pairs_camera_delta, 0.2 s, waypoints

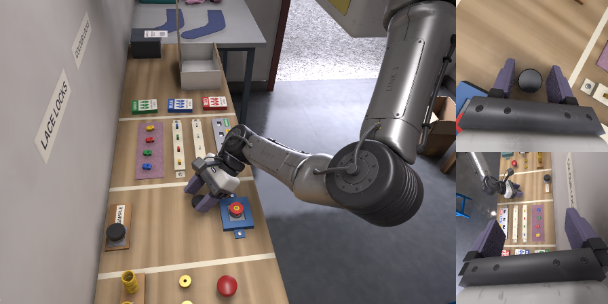R -234 -376 686, 16 97 -16, -96 12 -23, 94. L -73 110 753, -64 73 22, -51 -63 59, 50. Camera 638, 6 -71 -70

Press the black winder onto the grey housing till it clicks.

R: position x=+0 y=+0 z=+0 | L: position x=+0 y=+1 z=+1 rotation rx=+0.2 ry=-0.2 rz=-0.1
